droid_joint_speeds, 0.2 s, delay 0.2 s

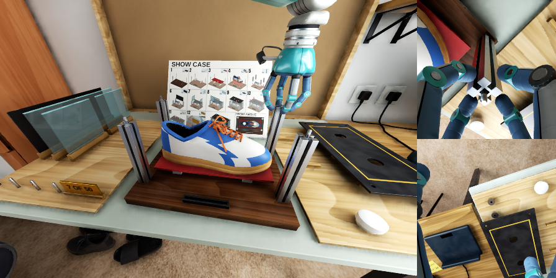R joints 71 85 -45 123 107 -101 10, 362 -334 312, 1 0 -100, 69 73 1, 126, tips 0 -71 123, 96 0 108, 0 71 123, -96 0 109. L joints 94 19 -85 55 -81 82 72, 553 37 175, 0 0 -100, 95 31 0, 31, tips 0 23 123, 22 0 123, 0 -22 123, -22 0 123. Torso joints 437. Base. Head 28 32. Camera 157 41 292, 76 39 -52, 46 -89 0

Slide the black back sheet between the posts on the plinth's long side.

[0.01, -0.01, 0.00, 0.00, 0.00, -0.01, 0.01, 0.00, 0.000, 0.000, 0.000, 0.000, 0.000, 0.000, 0.000, 0.000, 0.000, 0.000, 0.000, 0.000, 0.20, 0.28, 0.11, 0.23, 0.13, 0.23, 0.07, 0.68, 0.000, 0.000, 0.000, 0.000, 0.000, 0.000, 0.000, 0.000, 0.000, 0.000, 0.000, 0.000, 0.000, 0.000, 0.000, 0.00, 0.00, 0.00]
